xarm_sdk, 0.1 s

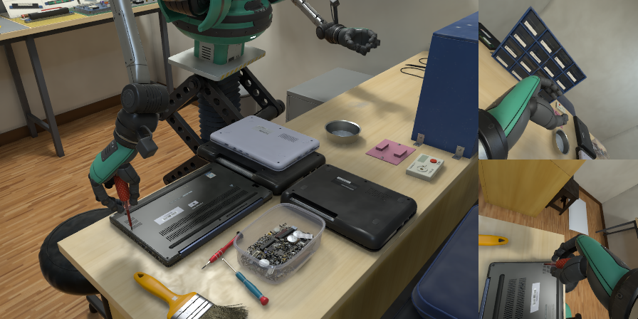R 205 -651 90, 2 23 -97, -66 -73 -19, 10, tips 16 32 124, 24 58 125, 6 56 125, -10 43 56, -22 42 51. L 363 212 207, 37 -93 -2, -93 -36 -3, 42, tips 15 -18 124, 23 -75 126, 6 -75 125, -10 -40 66, -21 -39 60. Base. Camera 764 -1092 584, -47 72 -51, 84 54 -2
right.set_servo_cartesian([205.4, -650.6, 90.2, -169.2, 7.5, -40.5])
right.set_gripper_position(86)
right.move_thumb(15.6, 32.5, 124.2)
right.move_index(23.9, 58.3, 125.3)
right.move_middle(6.1, 55.9, 124.7)
right.move_ring(-9.8, 43.5, 55.8)
right.move_little(-21.6, 42.3, 50.5)
left.set_servo_cartesian([362.8, 211.6, 206.7, -122.5, -87.8, -126.1])
left.set_gripper_position(370)
left.move_thumb(14.5, -18.1, 124.5)
left.move_index(23.2, -74.8, 125.6)
left.move_middle(5.9, -74.9, 125.4)
left.move_ring(-10.2, -40.4, 66.1)
left.move_little(-21.4, -38.8, 59.6)
base.move(0.0, 0.0, 0.0)

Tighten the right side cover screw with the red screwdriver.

right.set_servo_cartesian([204.9, -650.2, 87.4, -169.0, 8.1, -62.0])
right.set_gripper_position(5)
right.move_thumb(18.1, 48.5, 119.2)
right.move_index(21.7, 48.0, 121.6)
right.move_middle(6.0, 52.4, 123.1)
right.move_ring(-9.9, 43.6, 55.7)
right.move_little(-21.2, 42.4, 50.5)
left.set_servo_cartesian([363.2, 211.3, 206.7, -123.2, -87.8, -125.4])
left.set_gripper_position(372)
left.move_thumb(14.6, -18.2, 124.5)
left.move_index(23.2, -74.9, 125.5)
left.move_middle(5.9, -75.0, 125.4)
left.move_ring(-10.2, -40.5, 65.6)
left.move_little(-21.1, -38.8, 59.6)
